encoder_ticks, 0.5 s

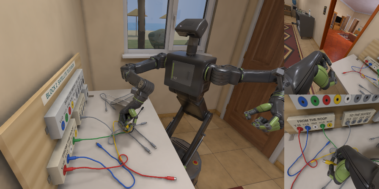R joints 83 8 -85 82 -130 91 -32, 578 39 105, 31 47 -83, 46 -84 -30, 1, tips 17 35 106, 19 56 108, 7 46 62, -10 43 56, -22 42 51. L joints 82 127 -76 126 111 -31 53, 347 447 262, 53 -62 -57, -76 -65 0, 10, tips 17 -29 106, 17 -65 107, 6 -43 74, -10 -40 66, -21 -39 60. Torso joints 375. Base. Camera 917 485 574, -62 -64 -45, -73 68 3
2994,2143,1084,2986,568,3088,1679,1,17,35,106,19,56,108,7,46,62,-10,43,56,-22,42,51,2985,3496,1183,3484,3308,1692,2651,10,17,-29,106,17,-65,107,6,-43,74,-10,-40,66,-21,-39,60,375,0,0,2048

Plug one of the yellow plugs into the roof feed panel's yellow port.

2958,2288,1159,3146,625,3210,1971,0,20,54,95,22,39,96,7,46,62,-11,43,55,-22,42,51,2986,3496,1182,3482,3309,1692,2650,10,17,-29,106,17,-65,107,6,-43,75,-10,-40,66,-21,-39,59,375,0,0,2048
